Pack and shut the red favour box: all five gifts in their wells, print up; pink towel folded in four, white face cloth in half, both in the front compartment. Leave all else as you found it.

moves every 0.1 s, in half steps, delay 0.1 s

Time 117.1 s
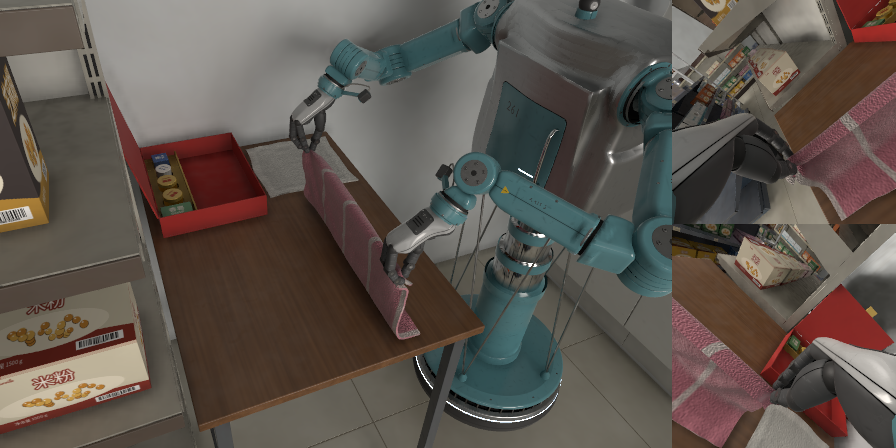C539 R487664522501600500408501460000t513537625i518551626m505552626e542639594 L532664418501600501592499540000t515458625i522440624m504446627e618623389

R444554477 L447554474
R456544481 L458544477
R473526489 L476526485
hold
L500504496
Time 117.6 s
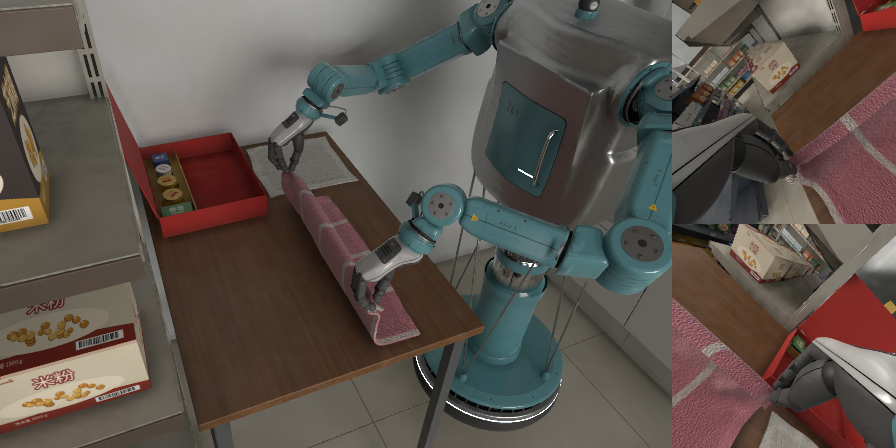C539 R476674517501600500408501460000t513537625i518551626m505552626e540642585 L521674413500600501592499540000t515458625i522440624m504446627e612627394

hold
L503502494498500500500
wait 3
L500502496
hold
R504508502 L504504496
R517522508 L516520500
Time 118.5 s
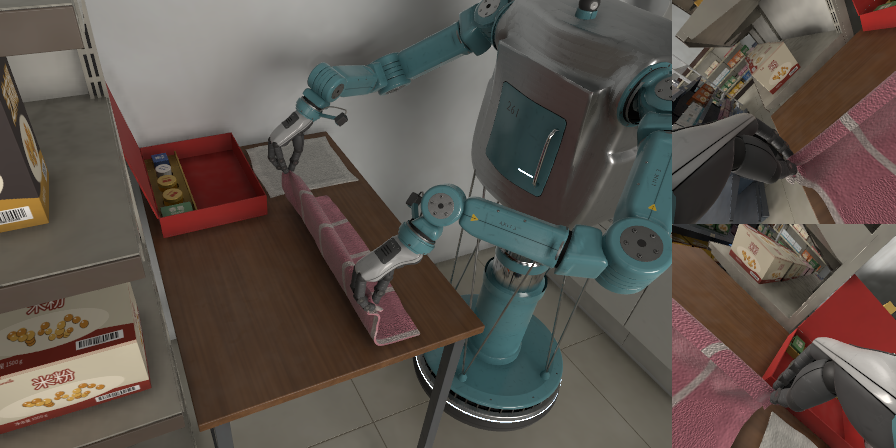C539 R476674517500600500408500460000t513537625i518551626m505552626e540642585 L521674413500600500592500540000t515458625i522440624m504446627e612627394

R534540516 L530538506
R550552522 L541550513e531516492
R561558525 L548556516
R565556528 L558556519
R565550528 L564552522
